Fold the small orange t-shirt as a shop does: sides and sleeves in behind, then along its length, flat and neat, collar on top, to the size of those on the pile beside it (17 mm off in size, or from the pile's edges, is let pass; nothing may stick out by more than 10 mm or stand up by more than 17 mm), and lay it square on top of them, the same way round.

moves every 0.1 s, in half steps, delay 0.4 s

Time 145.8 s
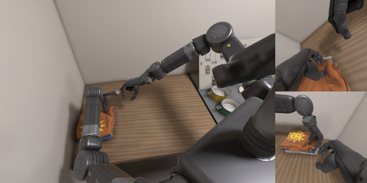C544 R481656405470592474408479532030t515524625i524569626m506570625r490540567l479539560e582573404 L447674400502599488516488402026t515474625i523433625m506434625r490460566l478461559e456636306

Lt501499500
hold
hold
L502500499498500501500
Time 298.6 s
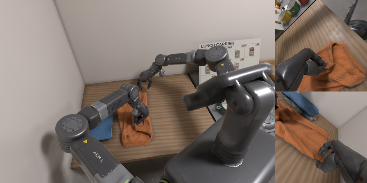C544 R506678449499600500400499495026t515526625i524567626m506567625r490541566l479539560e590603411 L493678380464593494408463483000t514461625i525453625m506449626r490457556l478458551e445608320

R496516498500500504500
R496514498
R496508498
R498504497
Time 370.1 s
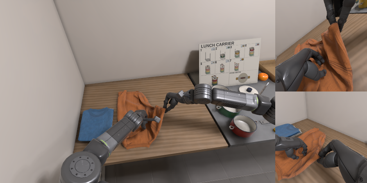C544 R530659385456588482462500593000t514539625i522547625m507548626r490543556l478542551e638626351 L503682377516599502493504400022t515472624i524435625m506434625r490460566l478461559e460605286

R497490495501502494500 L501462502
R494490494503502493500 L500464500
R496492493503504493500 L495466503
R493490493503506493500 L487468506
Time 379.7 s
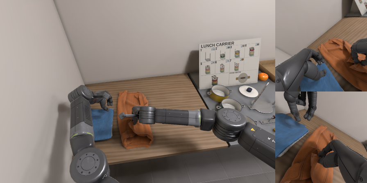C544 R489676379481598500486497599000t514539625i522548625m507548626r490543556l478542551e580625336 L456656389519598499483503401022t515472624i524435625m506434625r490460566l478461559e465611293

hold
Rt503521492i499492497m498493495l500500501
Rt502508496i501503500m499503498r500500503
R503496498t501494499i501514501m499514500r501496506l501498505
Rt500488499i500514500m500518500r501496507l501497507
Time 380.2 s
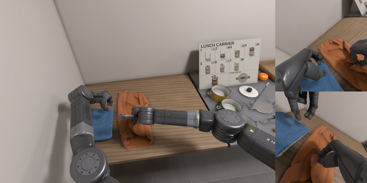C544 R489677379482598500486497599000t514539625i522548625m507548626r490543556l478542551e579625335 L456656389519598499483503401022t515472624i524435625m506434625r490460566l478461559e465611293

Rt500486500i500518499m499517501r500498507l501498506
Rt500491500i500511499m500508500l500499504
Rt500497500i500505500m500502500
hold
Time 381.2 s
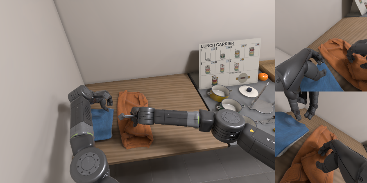C544 R489677379482598501486497599025t515527624i523567625m506567625r490540566l478539559e579625335 L456656389519598499483503401022t515472624i524435625m506434625r490460566l478461559e465611293

hold
R503496498
R503496498
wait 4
R503488498500498500500
R503478498500496500500
R506466499500492500500
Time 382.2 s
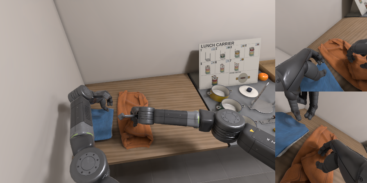C544 R489677379482598501486497599025t515527624i523567625m506566625r490540566l478539559e579625335 L456656389519598499483503401022t515472624i524435625m506434625r490460566l478461559e465611293

R507462500502490499500
R509462499503488501500
R511468498503486501500e519480516
R517472497501484502500
R519476493500480500500
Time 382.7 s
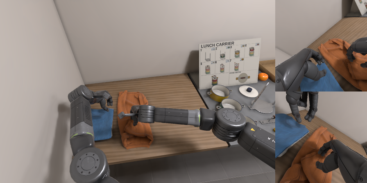C544 R489674379482598500484497599025t515527624i523567625m506566625r490540566l478539559e580624336 L456656389519598499483503401022t515472624i524435625m506434625r490460566l478461559e465611293

R526480489502478499500
R530482484503476498500
R535484481503476498500
R536486478502476499500
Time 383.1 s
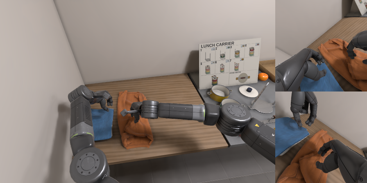C544 R490668379482598500476495597025t515527624i523567625m506566625r490540566l478539559e584620339 L456656389519598499483503401022t515472624i524435625m506434625r490460566l478461559e465611293

R534490479502478499500
R532494480502480499500
R529496482502484499500
R524496485502486499500
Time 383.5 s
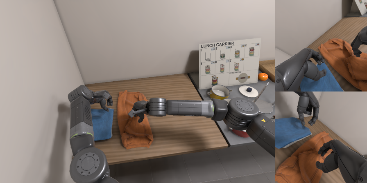C544 R495664376483599499461494592025t515527624i523567625m506566625r490540566l478539559e593619344 L456656389519598499483503401022t515472624i524435625m506434625r490460566l478461559e465611293

R515498491
hold
hold
hold
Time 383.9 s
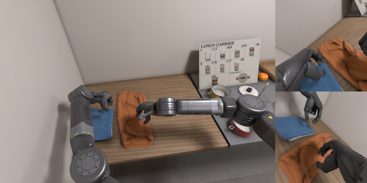C544 R501663373484599499450493586025t515527624i523567625m506566625r490540566l478539559e602619348 L456656389519598499483503401022t515472624i524435625m506434625r490460566l478461559e465611293

R506498506 L509498499t500502500i500498500m500498500
R510500513500502500500 L514500500
R517502520500504500500 L523504502
R519502523500506500500 L525506503
R522504529500506500500 L528506504e503498501
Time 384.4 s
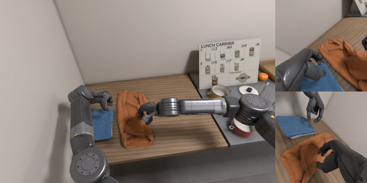C544 R503663372485599498446493584025t515527624i523567625m506566625r490540566l478539559e604619349 L456656389519598499483503401022t515472624i524435625m506434625r490460566l478461559e465611293

R524504532498506501500 L532508506e504496502
R527506535498506501500e514500503 L536508508503500501500e504498502
R529506539497508499500 L539510509
R530506540499508498500 L539508506
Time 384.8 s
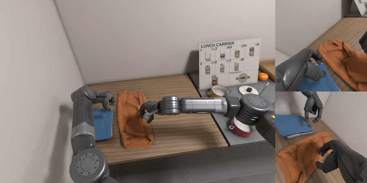C544 R505664375485599499447493585025t515527624i523567625m506566625r490540566l478539559e606620349 L459657390519598499483503401026t515474624i524433625m506433625r490460566l478461559e465611292

R530508540499508498500 L539510506
R531508542500508500500 L540510508
R530506540500508500500 L541510510
R529508539500508500500 L537510507
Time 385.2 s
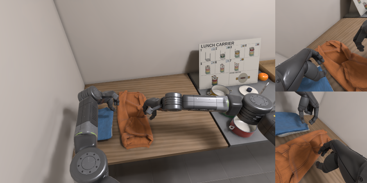C544 R509665382485599498451494587025t515527624i523567625m506566625r490540566l478539559e608620350 L465659392519598500483504402026t515474624i524433625m506432625r490460566l478461559e465611292

R527506535500506500500 L535510507
R524506532498506501500 L531508504
R521504527 L529506505
R518502522499504498500 L524504504
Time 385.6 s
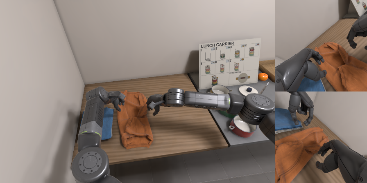C544 R515667390485599498456495590025t515527624i523567625m506566625r490540566l478539559e611621350 L472662394519598500483504402026t515474624i524433625m506432625r490460566l478461559e466611293

R512500516499504498500 L518502503
R508498509 L512500500
hold
hold
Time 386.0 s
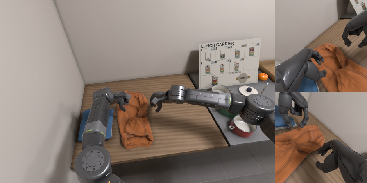C544 R519669397485599498459496591025t515527624i523567625m506566625r490540566l478539559e612622351 L477664396519598500483504402026t515474624i524433625m506432625r490460566l478461559e467612294

hold
hold
B506500500
B516501500
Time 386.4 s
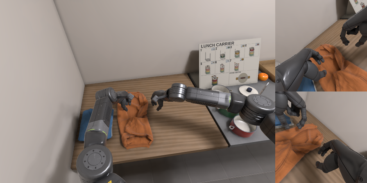C544 R520669399486599497461497592025t515527624i523567625m506566625r490540566l478539559e612622350 L480665396519598500483504402026t515474624i524433625m506432625r490460566l478461559e467612295

B528502500
B538503500
B546504500
B552504500
R502498499 B553504500
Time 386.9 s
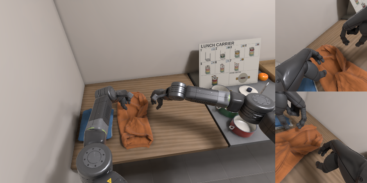C544 R519669402486599498461496592025t515527624i523567625m506566625r490540566l478539559e611622353 L478664399519598501483504402026t515474624i524433625m506432625r490460566l478461559e466612297

B552504501
B549504501
B544504500
B535503500
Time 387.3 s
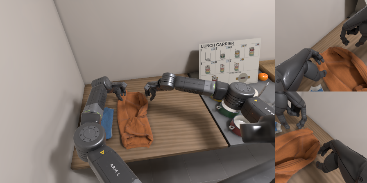C544 R511670422486599497461497592025t515527624i523567625m506566625r490540566l478539559e604622370 L470665419519598500483504402026t515474624i524433625m506432625r490460566l478461559e460613315

B525502500
B512501500
hold
hold
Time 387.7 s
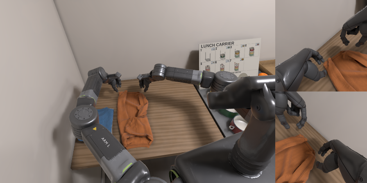C544 R503670440486599497461497592025t515527624i523567625m506566625r490540566l478539559e596622389 L462665437519598500483504401026t515474624i524433625m506432625r490460566l478461559e451612333

hold
hold
hold
hold
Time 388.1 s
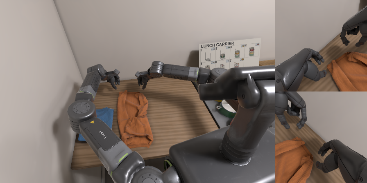C544 R501669444486599498460497592025t515527624i523567625m506566625r490540566l478539559e594622395 L460664441519598500483504402026t515474624i524433625m506432625r490460566l478461559e447612339

hold
hold
hold
hold
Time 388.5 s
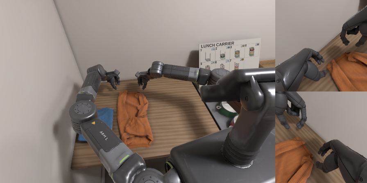C544 R501670444486599497460497592025t515527624i523567625m506566625r490540566l478539559e593622395 L460665441519598500483504401026t515474624i524433625m506432625r490460566l478461559e448612339

Rt500499500i500502500m500502500
R501498497500502500500t500495500i500505500m500506500 L506500499500502500500t500502500i500498500m500499500
R498500497501504502500m500505500 L508500502501506502500
R495502496501506502500 L511502503503510501500t500501500
R493504497502508503500 L513506506504510502500
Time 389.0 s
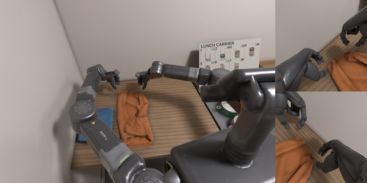C544 R501669444486599498461497592025t515527624i523567625m506566625r490540566l478539559e593622395 L460665441519598500483504401026t515474624i524433625m506432625r490460566l478461559e448612339

R493506497504510502500 L515510505504512502500
R492510495504510502500 L516514507504512502500
R491512494503510501500 L515516505503512501500
R492514495501508502500 L518520506503512501500
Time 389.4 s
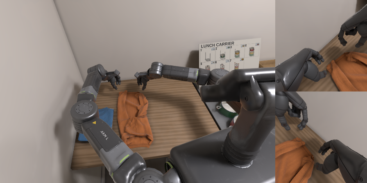C544 R500670444485599498463496593034t515522624i523571625m506572625r490540566l478539559e592623395 L461665441519598501479505402029t515475624i524431625m506432625r490460566l478461559e449613340

R493516497501508502500 L515522505501510502500
R496518498 L512526504501508502500
R495520496501504502500 L512526504501506502500
R496520498 L509530504
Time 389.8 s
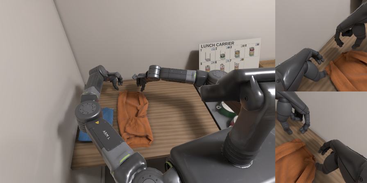C544 R499672443484599501469494595035t515522624i523571625m506572625r490540566l478539559e590624394 L463668443518598501472506404029t515475624i524431625m506432625r490460566l478461559e452616342

R496522498 L509530504
R499522498 L507530503
R499524498 L507530500
R502522499 L506528499
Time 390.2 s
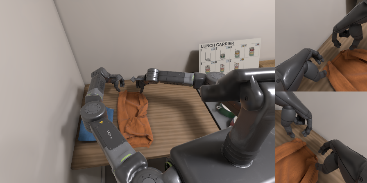C544 R497676443483599502473493596035t515522624i523571625m506572625r490540566l478539559e588626393 L466674444517598501466507406029t515475624i524431625m506432625r490460566l478461559e455620345

R501518497 L503524498
R501514497 L502518499
hold
hold
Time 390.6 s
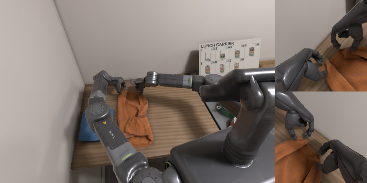C544 R496681443483598502473493596035t515522624i523571625m506572625r490540566l478539559e587629393 L467680445517599501466507406029t515475624i524431625m506432625r490460566l478461559e458624347

hold
L503498498
Rt500500501
hold
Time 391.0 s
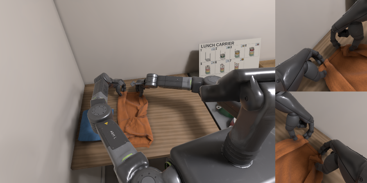C544 R496684443483599502473493596035t515522624i523571625m506572625r490540566l478539559e587630392 L467684445517599501466507406029t515475624i524431625m506432625r490460566l478461559e460626347

hold
R502500499 L502498496
L502500496
R502502499
Rt501499500 L503500498
L503500498
L503502498
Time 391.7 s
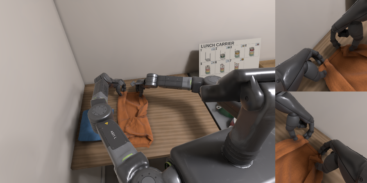C544 R496684443483599502473493596034t515522625i523571625m506572625r490540566l478539559e587630392 L467684446517599501466507406029t515475624i524431625m506432625r490460566l478461559e460626347

Lt501501500
R501504497
Rt500499499
hold
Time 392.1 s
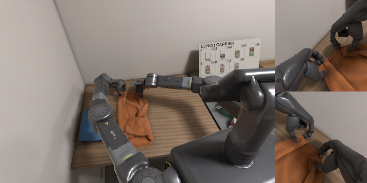C544 R496684443483599502473493596035t515522625i523571625m506572625r490540566l478539559e586630392 L467684445517599501466507406029t515475624i524431625m506432625r490460566l478461559e460627348

R502502499 L503502498
hold
Rt501501500m500499500
Rt501507500i500497500m500496499r500500499l501501499
Rt501513498i500494499m500493498r500500497l501501497
Rt501517497i499492499m500492498 Lt501499500i500502500m500501500
R501502502t501516496i499491498m499492498r500500497 Lt500496500i500505500m500505500
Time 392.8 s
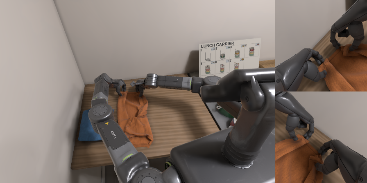C544 R496684443483599502473493596035t515522624i523571625m506572625r490540566l478539559e586631392 L467684446517599501466507406029t515475624i524431625m506432625r490460566l478461559e461627348

Rt501512497i499492499m499493499r500500497l501500498 L503502498i500505500
R500500504t501508498i500494499m500494499l501500498 L504502500t500496500i500506500m500505500
R500500504t500506498i500495499m500495499r500500497l500500498 Lt500496500i500506500m500505500
R500502504t500506498i500495499m500495499r500501497l500500498 L504500502t500496500i500506500m500505500
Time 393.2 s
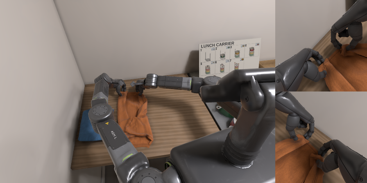C544 R496684443483599502473493596015t516535622i523565624m506564623r490540563l479540557e586631392 L467684446517599501466507406028t515475624i524432625m506432625r490460566l478461559e461627348

R500502504i500495499l500500498 L504502502t500496500i500506500m500505500
R500500504t500506499i499494499m500496500r500501498l500501498 L506502501t499496500i500506500m500505500
R500500504t500507498r500501498l500501498 L504502500t499496500i500506500m500505500
R499500503i499493498m500496499 L504502500t499495500i500506500m500505500
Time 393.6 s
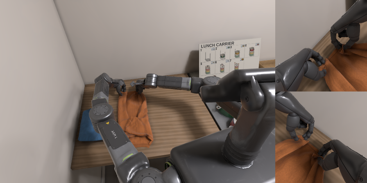C544 R496684444483599502473493596001t517542620i523559624m506558622r490540560l479540555e586631392 L467684446517599501466507406019t515472624i524438626m506438625r490460566l478461559e461627348

R500502504t500509497i499492498m500495499r500501499l500501499 L506502501t500495500i499507499m500505500
R500502504r499501499 Lt500494500i499507499m500506500
R500502504 L504502500t500493499i499506498m500506499
Rt501510496i499492497m500495498r499501499 Lt500497499i500503499m500504499
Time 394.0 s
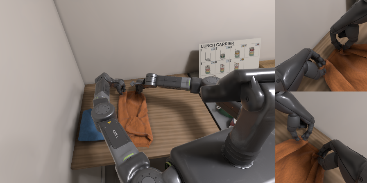C544 R495685445483598502473493596000t516543621i523558624m506555623r490541557l478541552e585631392 L467684447517599501466507406008t515468625i524445626m506444626r490460566l478461559e463627349

Rt501511496i499491497 Lt501489497i499504498m499505497r500500499
Lt501480494i497507497m499509495r500500497l501499498
Rr500501500 Lt502474491i496510496m499511494
Rm499494498 Lr500500497l501499497
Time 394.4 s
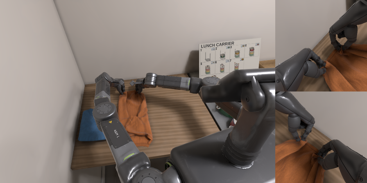C544 R495685445483598502473493596000t516543621i523557625m506554623r490542556l478542551e584631391 L467684447517599501466507406002t515467625i524452625m507449626r490460566l478461559e464627350

Lr500500497
Rt501512496 Ll500500498
Ri498491497 Lr500500497l500500498
Ll500500498
Rm500494497 Lr500499497l500499498
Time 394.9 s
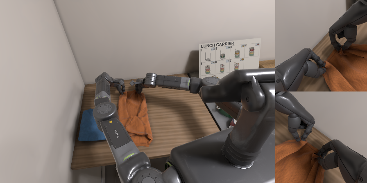C544 R495685446483598502473493596000t516543621i523557625m506553624r490543556l478542551e584631391 L468684447517599501466507406000t515466625i523452625m509450626r490460563l479460557e464627350

R501502502500498500500t501513495i499490496 L502498499r500499497l500499498
R502498503 L502496499l500499498
R502494503500496500500 L502492499502498499500r500499498l500499498
R503488505501496502500m499493497 L500486500502496499500
R503482505501496502500 L499482498502494499500r500499499
R503478505501494502500 L501478497502494499500r500499499
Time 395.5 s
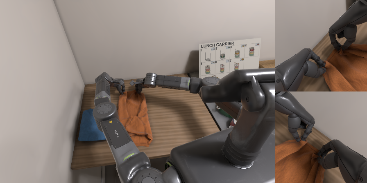C544 R495685446483598502472493596000t516543622i523557625m506553624r490543556l478542551e584631391 L467684447517599501466507406000t515466625i523451625m509449626r490459558l478459553e465627350

R504476507503494501500 L501478497502494499500
R504478507503494501500i497490497 L502478499502494499500r499499499
R504480507501494502500 L502480499502496499500
R504482507501494502500 L499482498502496499500
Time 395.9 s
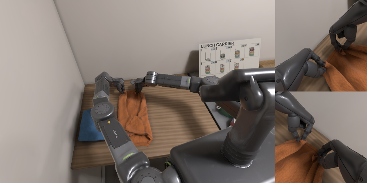C544 R495683447482598502470493595000t516543622i524556625m506553624r490543556l478542551e585630392 L467683448518598502468507405000t515466625i523451625m509449626r490458556l478458551e462626349

R503484505501496502500t501514495i498490496m500493497 L500484500502496499500
R504486502501496502500 L502486499
R503490501 L502490499500498500500
Rt501514494i498489496 L502494496
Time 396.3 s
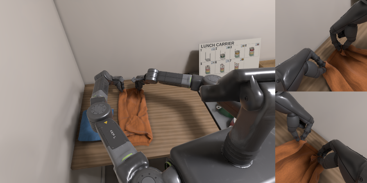C544 R495679448482598502466492594000t516543622i524556625m506552624r490543556l478542551e586629392 L467679448518598503472508404000t515466625i523451625m509449626r490457556l478458551e459624347

Rm500492496
hold
Rm499492496
Rt501515494
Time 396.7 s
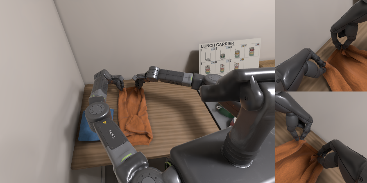C544 R495677449481598502464491593000t516544623i524556626m506553625r490543556l478542551e587628393 L466677448519598504474509404000t515466625i523451625m509449626r489457556l478458551e458623347

hold
hold
R502492496 L502492496
R502486496m500492496 L501486494500498500500
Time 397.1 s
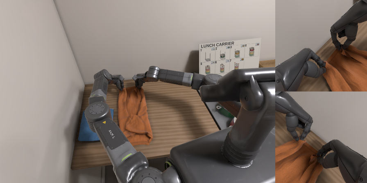C544 R495677449481598502464491593000t517543623i525555626m507553625r490543556l478542551e586628393 L467677448519598504474509404000t515466625i523451625m509449626r489457556l478458551e458623347

R504478495500498500500 L502478492
R505476492 L501476490500496500500
R504472491497498499500i497489496 L503472489
R504470491497498499500 L502470487497496499500
R503466489497496499500 L503466486
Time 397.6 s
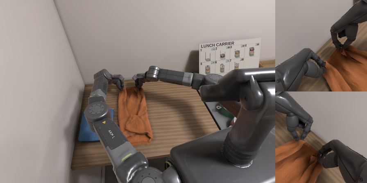C544 R495676449481598502464491593000t516544623i525556626m506552625r490543556l478542551e587628393 L467676448519598504474509404000t515466625i523451625m509449626r489457556l478458551e458623346

R505468485 L504466483496498500500
R505466485497498499500 L503466482497498502500
R505468485497498499500e504478502 L505468481497498502500e485472488
R504468483497498499500 L505468481498498501500
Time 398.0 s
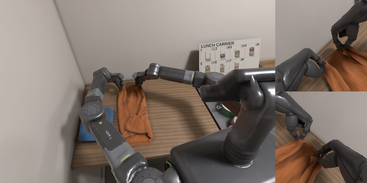C544 R496672448481598501462492592000t516543623i524555626m506552625r490543556l478542551e588626393 L466672447519598504476509403000t515466625i523451625m509449626r489457556l478458551e454620344

R506472482496498498500 L506472480497498499500
R506474482 L506476480497498499500
R505478485497498499500 L505478481496498500500
R504482488497498499500 L505480485
